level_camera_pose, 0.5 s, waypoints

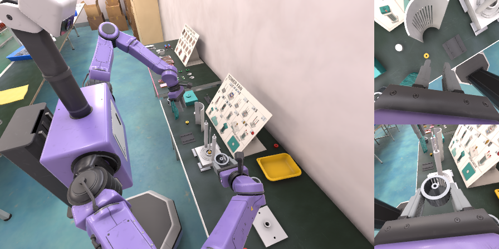R 100 625 418, -24 47 85, 96 0 27, 57. L -72 650 819, 23 97 -11, -43 0 -90, 28. Base. Camera 812, -5 69 72, 100 7 0
R525656355476547585596500527057 L482662455523597489457500410028 B500500500

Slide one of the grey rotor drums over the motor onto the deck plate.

R520633378483547587598500519047
